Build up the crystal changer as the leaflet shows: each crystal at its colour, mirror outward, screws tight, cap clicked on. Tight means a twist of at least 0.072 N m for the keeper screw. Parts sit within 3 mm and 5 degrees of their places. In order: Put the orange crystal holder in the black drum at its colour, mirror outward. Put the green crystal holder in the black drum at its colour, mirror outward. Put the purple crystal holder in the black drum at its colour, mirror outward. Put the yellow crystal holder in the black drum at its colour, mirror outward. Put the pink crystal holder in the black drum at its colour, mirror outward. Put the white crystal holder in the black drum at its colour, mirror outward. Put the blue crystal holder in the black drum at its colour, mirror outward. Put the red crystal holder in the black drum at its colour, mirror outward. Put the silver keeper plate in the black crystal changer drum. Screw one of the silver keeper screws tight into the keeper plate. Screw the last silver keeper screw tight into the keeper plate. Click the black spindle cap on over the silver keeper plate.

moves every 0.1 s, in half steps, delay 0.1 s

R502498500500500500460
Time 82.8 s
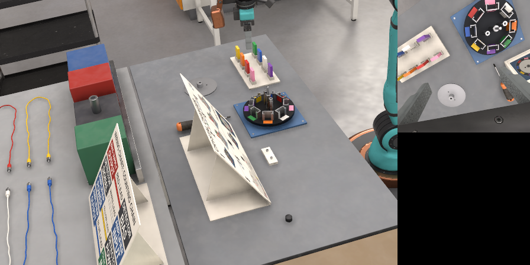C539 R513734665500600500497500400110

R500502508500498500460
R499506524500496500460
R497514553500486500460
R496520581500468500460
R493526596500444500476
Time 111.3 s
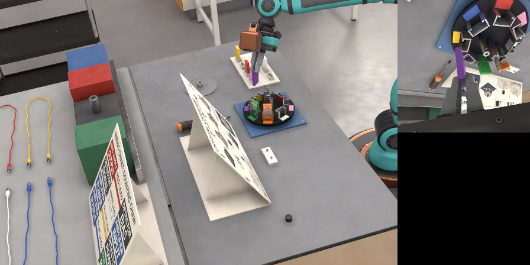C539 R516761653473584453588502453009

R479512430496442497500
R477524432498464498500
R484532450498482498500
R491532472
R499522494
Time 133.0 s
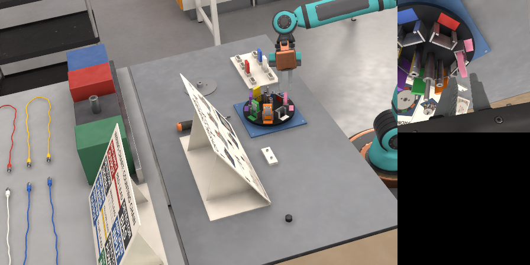C539 R541771637492584446599500486021

R479484631500556500500
R477492644500574500500
R475496652502586500500
R475498654502590500500
R476500656504590501500
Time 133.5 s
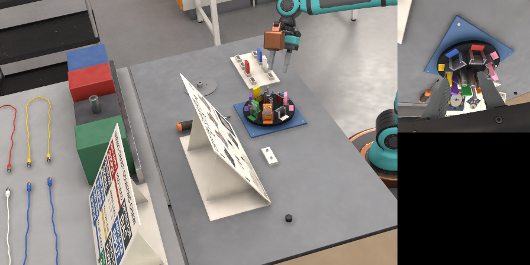C539 R536767665470583453583499445045

R479500655504588501500
R481506651504576501500
R484512640502562500500
R487528614502542500500
R491540584504524501500
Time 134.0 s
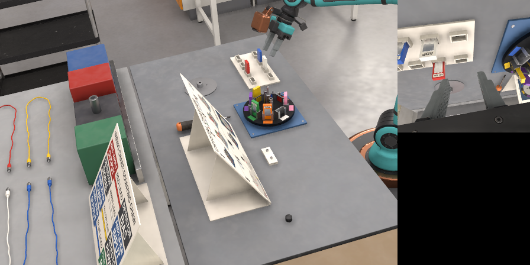C539 R532768699449584480535499406045

R496542548
R500536522
R501520506
R502508500
R502502498500500500500
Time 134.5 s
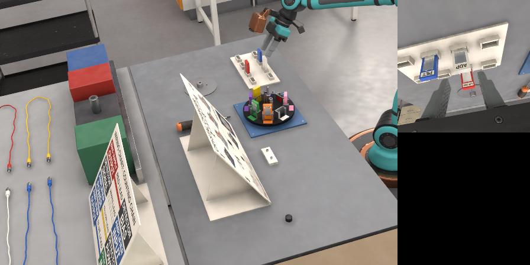C539 R530776711447584486525500403045

hold
hold
R502512500
R502524500
R500534500
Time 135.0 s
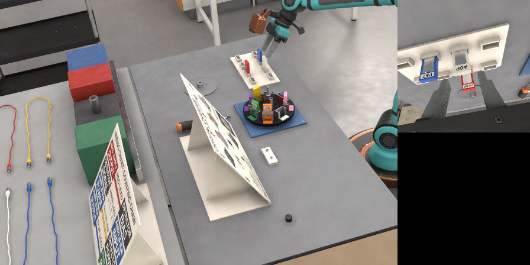C539 R530777711447584486525500403045

R500530500
R502524498
R502516498
R502508498
R500502500500500500460
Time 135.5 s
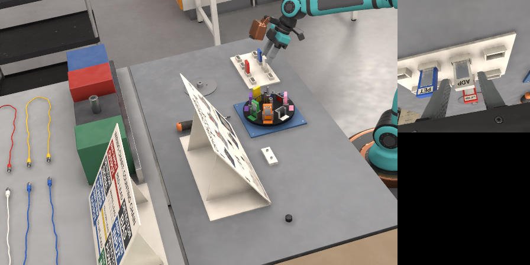C539 R530784711447584486525500403045

R502500500500500500460
R502498500500500500460
R502498500500500500490
R502498498500500500490
R502498498500500500490
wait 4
R502480500
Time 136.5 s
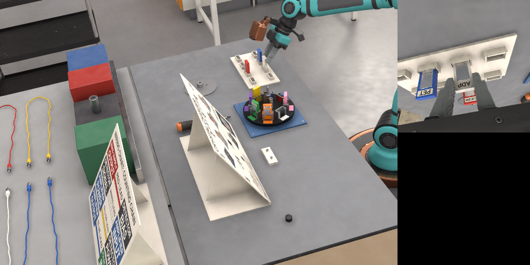C539 R530785711447584486525500403029

R502460500
R500424498500502500500
R499398494500504500500
R497378483500508500500
R493374472500514500500
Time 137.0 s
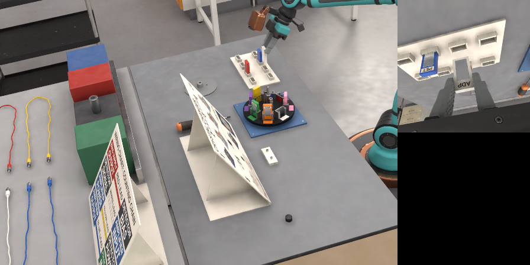C539 R530771710447584487524500403029

R489386453500524500500
R487404436500530500500
R484428417502536502500
R485448405502540502500
R488470398500542502500
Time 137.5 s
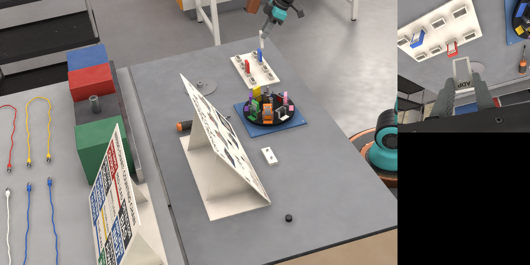C539 R527749697446584499502501400029

R491484396498542502500
R495492395500540502500
R499496394500540502500
R506498393500542502500
R510498392498542500500
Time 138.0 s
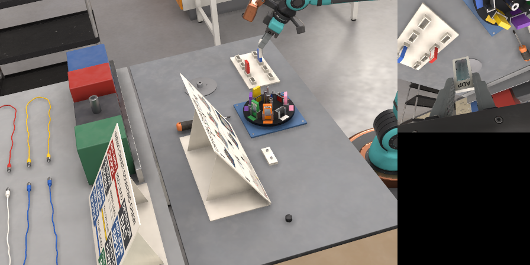C539 R525746673448584517470501405029

R515498389498544500500
R519500386498544500500
R526502381498548500500
R533504380498546500500
R536514385500542498500
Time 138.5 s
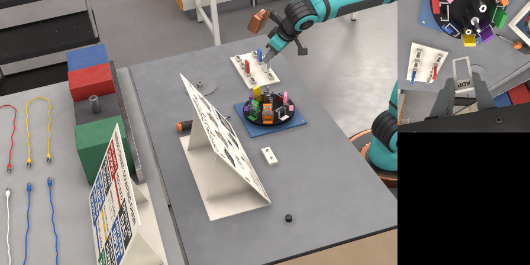C539 R529746647456583534438500421029

R536532395500536498500
R532560415498528498500
R527582436498520498500
R520594461498512498500
R512588480
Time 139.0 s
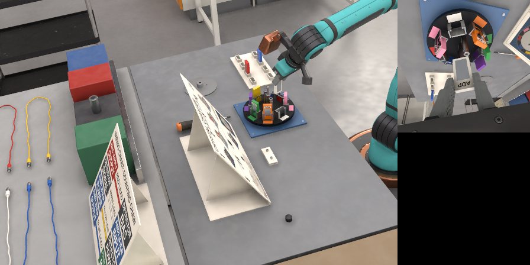C539 R535758627466583543421500438029

R507568493
R504544499
R502522500
hold
hold
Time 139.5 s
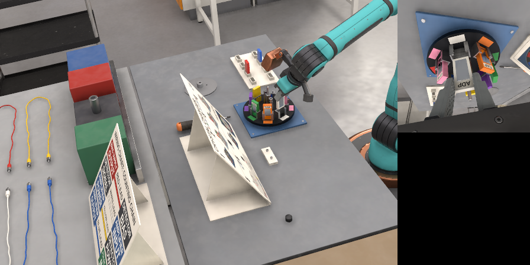C539 R536770625467584544421500439029

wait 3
R502500500
R502502502
R502506502
R502508502
R502510500
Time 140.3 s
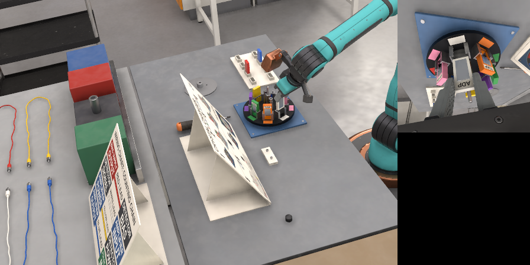C539 R536771625467584543421500439029

R502512500
R504512501
R504512501
R502510500
R502510500
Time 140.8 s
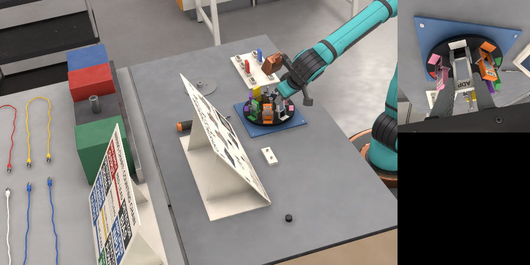C539 R536774625467584544421500439029

R502510500
R502512500
R502512500
R502512500
R502510500498500500500
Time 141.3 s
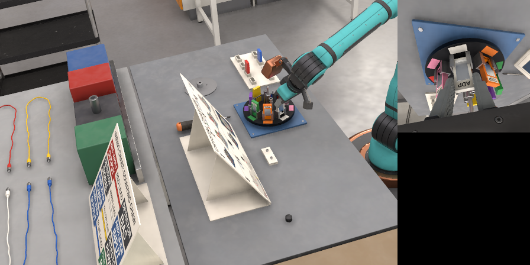C539 R536777625467584544421500439029

R502506500
R502504500
R502502500500500500515
R502500500500500500506
hold
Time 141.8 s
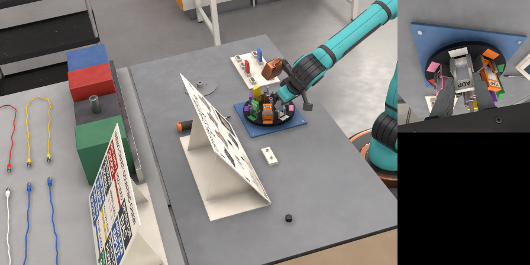C539 R536779625467584543420500439029

hold
hold
hold
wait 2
R502482502
R502464502
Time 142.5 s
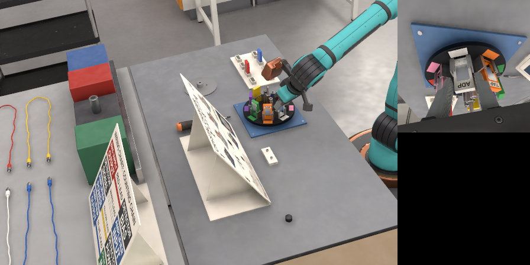C539 R536779625467584543420500439035

R502444509
R500436518
R496438550500502500500
R491450582500506500490
R489466614500510500500
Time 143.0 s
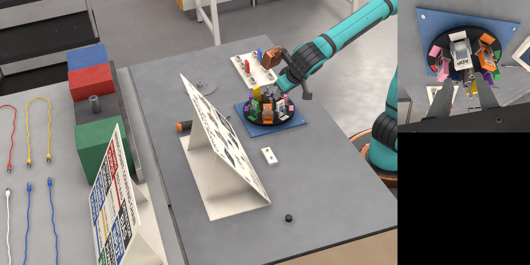C539 R536769628467584543420500439035

R488480630502512500500
R488490640502516500500
R487494642502518502500
R488496640502520502500
R488498640502520500500
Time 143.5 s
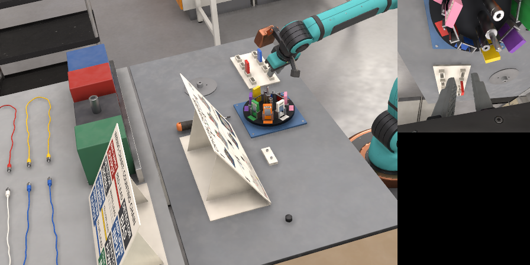C539 R532764657472584546415500448025

R488498640502520500500
R488498640502520500500
R488498640504520503500
R488498640504520501500
R488500640504520501500
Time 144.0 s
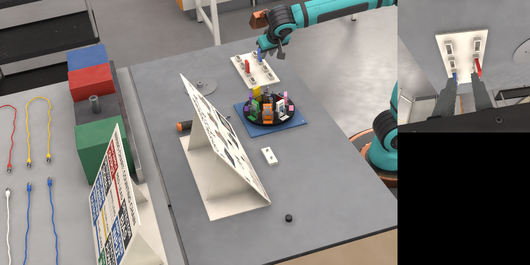C539 R529764688479584550408500462025

R488502638502518500500
R487512632502514500500
R488524620502510500500
R491542592
R496554560
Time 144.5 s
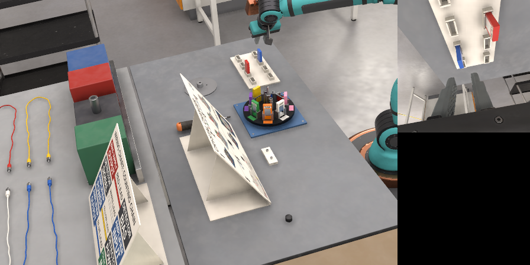C539 R526766719486584552404500473025

R498550530
R500538512
R502522502
hold
hold
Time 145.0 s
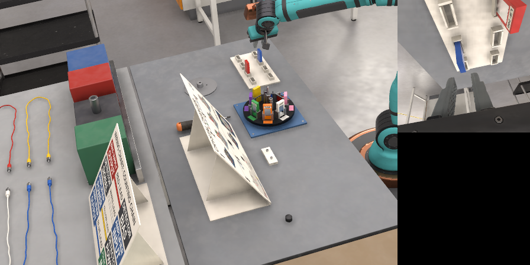C539 R525776727486584553403500474025

hold
R500510500
R500520500
R500528500
R502526498
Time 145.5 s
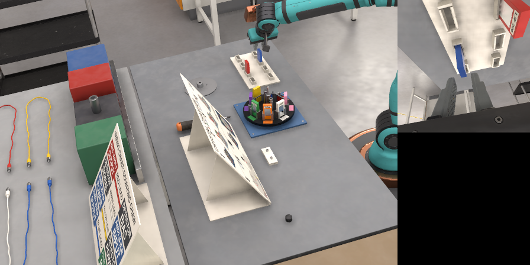C539 R525779727486584553403500474025

R502518498
R502512498
hold
R502502500500500500475
hold
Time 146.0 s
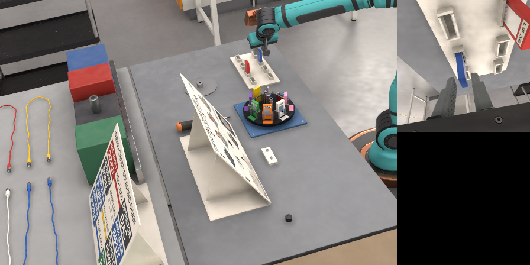C539 R525783727486584553403500474024

hold
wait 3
R500482498
R500464498
R502440492500498500500
R503424484500494502500
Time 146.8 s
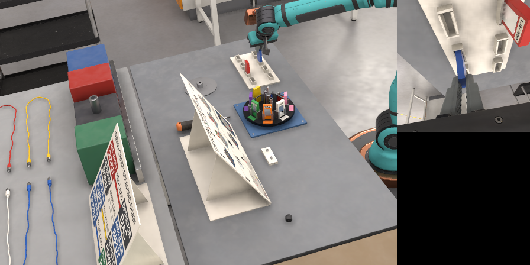C539 R525780727486584553403500474009

R502422468500486502500
R502428451500478500500
R502444429502464500500
R502456409500450500500
R503470386500436502500
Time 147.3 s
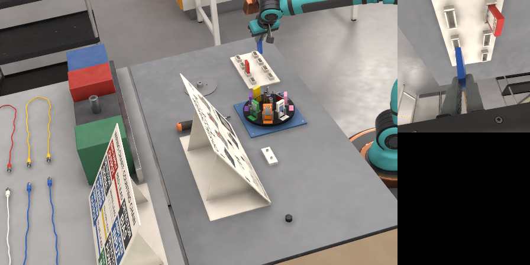C539 R525765719479583551408500462009

R502482370498428502500
R503492358498422500500
R503498354498418500500
R504500350498418500500
R508500351498422502500
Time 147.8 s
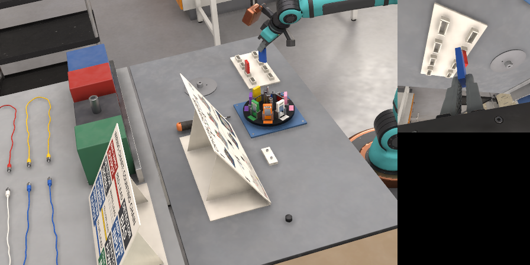C539 R525761690456583533442501419009

R509502357496434501500
R508508369496450501500
R507518393496472499500
R506528420498486500500
R505532454
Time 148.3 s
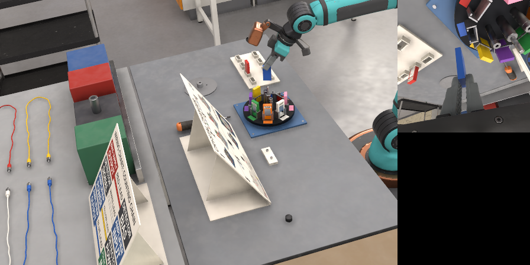C539 R526763659446583509484501401009

R504530480
R501518494
hold
hold
hold
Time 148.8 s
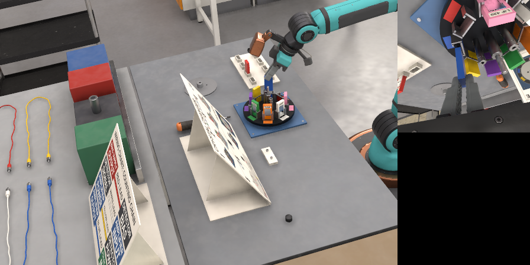C539 R527768653446584507487500401009

R502500500
R504502501
R504504501
R504506501
R502510500
R502512500
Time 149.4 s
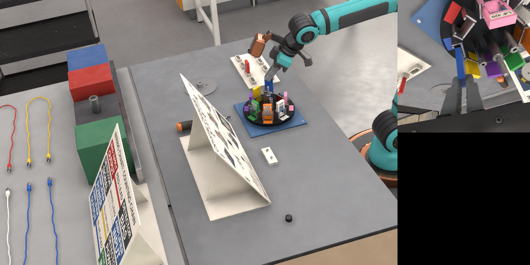C539 R527769653446584507487500401009

R502512500
R502510500
R502510500
R502510500
R502512500
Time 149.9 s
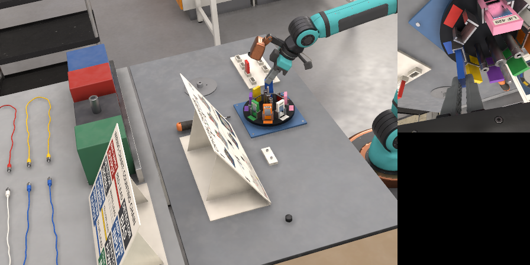C539 R527772653446584507487500401009

R502512500
R502512500
R502510500
R502510500
R502508500
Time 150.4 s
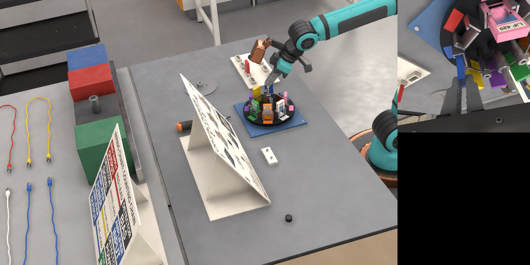C539 R527775653446584507487500401009

R502506500
R502504500
R502502500500500502514
R502500500500500502512
hold
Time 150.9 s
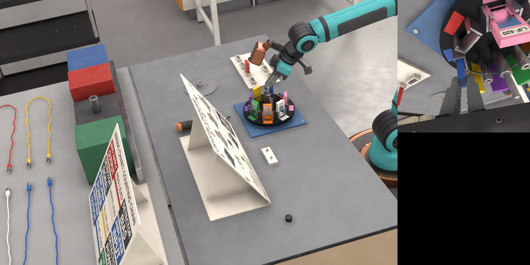C539 R527777653445584507487500401022

hold
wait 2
R502484500
R502468500
R498458508
R493456523500504500500
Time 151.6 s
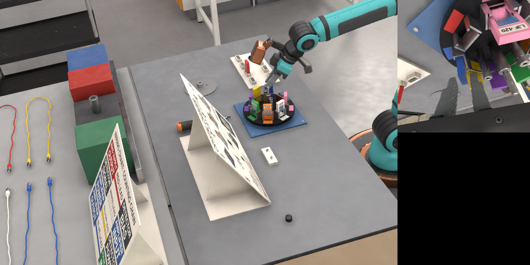C539 R527775653445583507487500401021

R483464552500518500500
R476472579500536500504
R470482598500558500500
R468488606502574500500
R469492610502584500500
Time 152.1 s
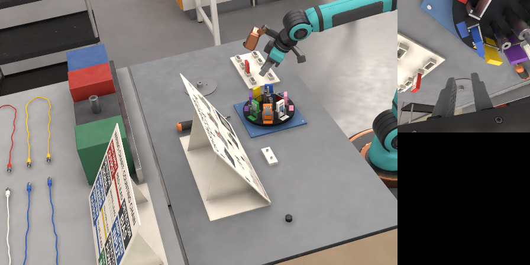C539 R523768666448584517468499405025

R471496610502588500500
R474498609502590500500
R474500605502586498500
R476504599502576498500
R477512593502562498500
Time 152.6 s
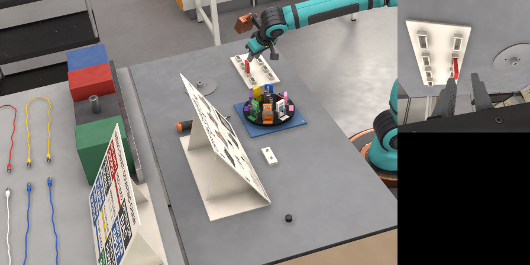C539 R516768691470584545416499446025

R480524578504542501500
R484536558502524500500
R491538535
R497532516
R501518504
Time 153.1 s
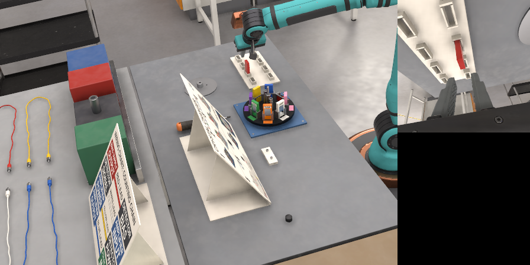C539 R511774707486584552403499474025

hold
hold
hold
R500508500
R502520500
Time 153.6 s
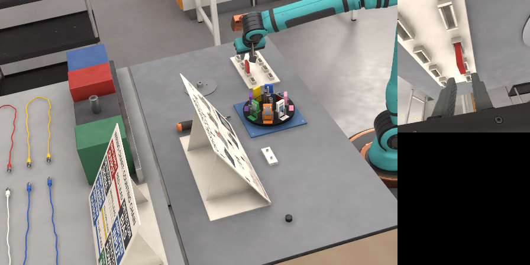C539 R511776707486584553403500475025

R502528500
R502526498
R502518498
R502512498
R502506500
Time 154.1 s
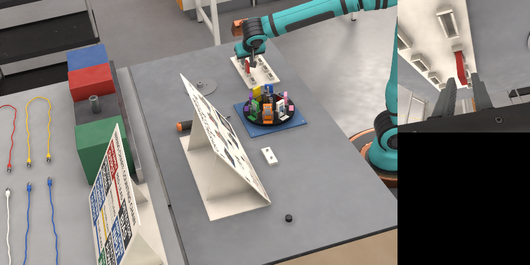C539 R511782707486584553403500475025

R502502500500500500475
hold
hold
hold
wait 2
R502482500
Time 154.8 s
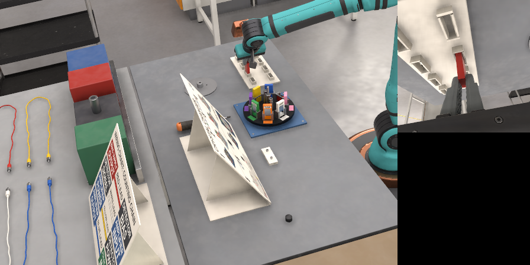C539 R511783707486584553403500475009

R502462498
R503430495
R506410489500498500500
R511404478502496500500
R517412465502492500500
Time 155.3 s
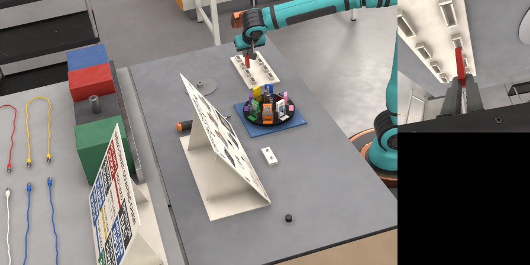C539 R512770706486584553404500474009

R525426446500488500500
R535442430500484500500
R543458411500480500500
R548474395500476500500
R555486383498474500500
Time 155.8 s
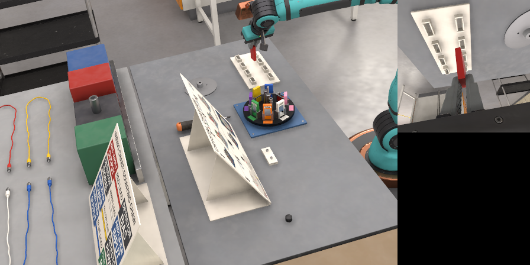C539 R518756691479583552407500463009

R558494375498472500500
R561500370498472500500
R561504370498474500500
R557514379498478500500
R550526394498484500500
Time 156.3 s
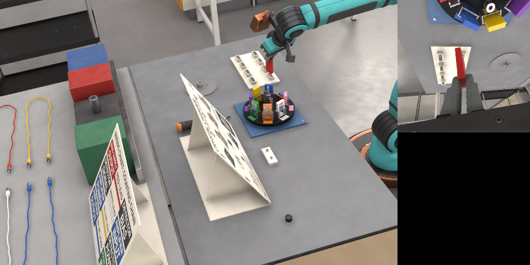C539 R531756662469583547417500444009

R538544422
R527556448498496498500
R513556474
R506544489
R502524498498500500500
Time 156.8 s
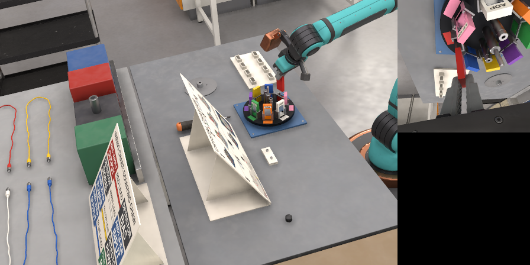C539 R537766648467583544420501440009

hold
hold
hold
R502498500
R502502498
R504506499500500502500
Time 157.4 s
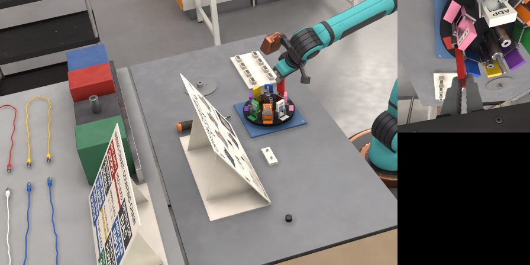C539 R538768648467584544420500440009

R504508501
R502510500
R502510500
R502512500
R502512500
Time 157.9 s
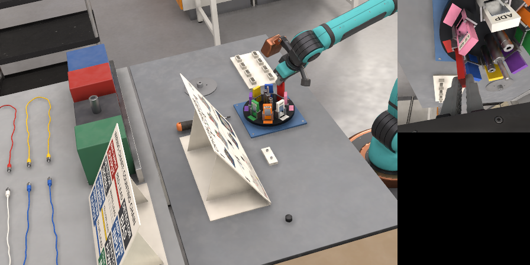C539 R538771648466583544420500440009

R502512500
R502512500
R502510500
R502510500
R502510500
